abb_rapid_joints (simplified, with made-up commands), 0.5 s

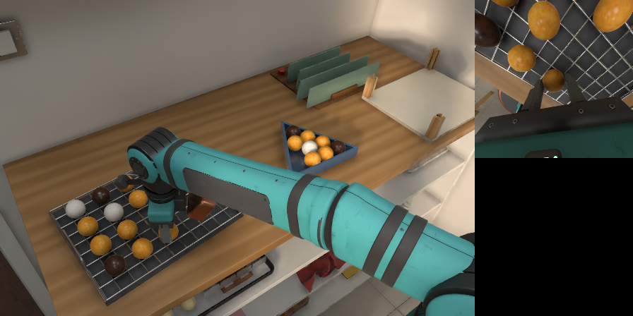R joints -22 -10 115 0 75 141, 508 180 49, 0 0 -100, 87 -49 0, 42. Camera -27 336 781, 62 -38 -69, -51 -86 2
MoveAbsJ [-21.8,-10.3,115.4,0.1,74.7,141.0], v10, fine, tool0;
g_MoveTo 42.2;

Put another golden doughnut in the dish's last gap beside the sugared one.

MoveAbsJ [-12.0,-14.2,114.0,-4.8,74.4,132.1], v200, fine, tool0;
g_MoveTo 41.6;
